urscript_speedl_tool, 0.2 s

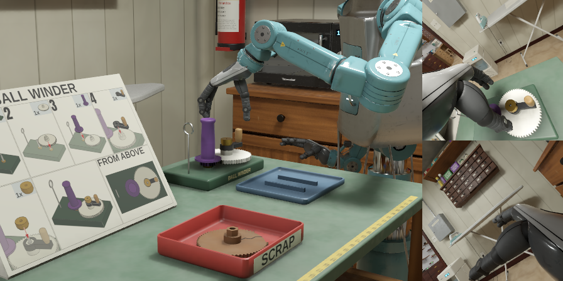R 293 525 2186, -87 -5 -50, -46 -29 84, 96, tips 15 -12 123, 21 106 124, 4 106 125. L 39 276 1505, 2 100 8, 96 0 -27, 83, tips 14 1 125, 20 -99 125, 4 -96 125. Base. Camera 1270, 0 22 98, 100 0 0

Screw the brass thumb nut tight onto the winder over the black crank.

speedl(in_tool([0.000, 0.000, 0.000, 0.00, 0.00, 0.00]), a=5) # right
rq_move(0) # right
set_thumb([0.000, 0.000, 0.000]) # right
set_index([0.000, 0.000, 0.000]) # right
set_middle([0.000, 0.000, 0.000]) # right
speedl(in_tool([-0.008, 0.009, -0.164, 0.21, 0.45, -1.21]), a=5) # left
rq_move(16) # left
set_thumb([0.000, 0.000, 0.000]) # left
set_index([0.005, 0.015, 0.002]) # left
set_middle([0.000, 0.000, 0.000]) # left
set_base([0.000, 0.000, 0.00])
